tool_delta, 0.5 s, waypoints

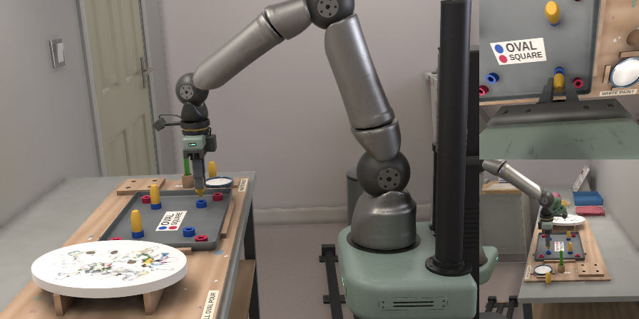R -123 418 1346, 0 100 0, 9 0 100, 20. Base. Camera 1317, -2 26 96, 100 7 0

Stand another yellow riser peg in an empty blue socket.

R500501516500500499480 B500500500
